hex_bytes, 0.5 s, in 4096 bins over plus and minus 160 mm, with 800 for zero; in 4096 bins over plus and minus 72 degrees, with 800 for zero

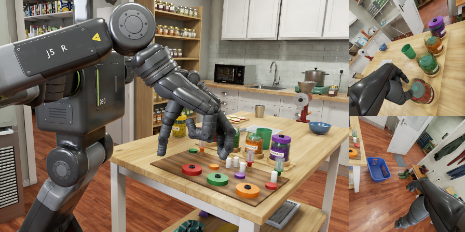R 36 164 473, 0 100 0, 100 0 1, 91, tips 15 -6 124, 24 100 125, 6 100 125, -10 41 66, -21 39 60. L 209 313 1473, 0 100 -1, -100 0 -8, 10, tips 15 -29 124, 15 -65 125, 7 -43 70, -10 -40 63, -22 -39 57. Base. Camera 480, 1 21 98, 100 -3 0

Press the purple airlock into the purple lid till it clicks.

8008008008008008000D18008008008008008008008008008008008008008008007FC7F97F78008008006D17FE99881283B6578157E66DCA528007FF80E7FF80180C800800800
